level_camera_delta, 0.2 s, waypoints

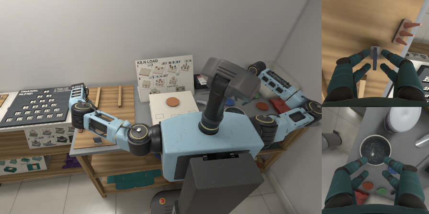R 505 727 778, 0 100 0, -63 0 78, 32, tips 19 -24 131, 19 24 131, -19 24 131, -19 -24 131. L -440 862 752, 0 100 0, -95 0 -31, 22, tips 19 19 131, 19 -19 131, -19 -18 131, -19 19 131. Base. Camera 918, 1 72 70, 100 -2 0

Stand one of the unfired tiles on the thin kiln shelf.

R500500500500500500499t500500500i500500500r500499501 L500500500500500500498t500497500i500502500m500502501r500497500 B500500500
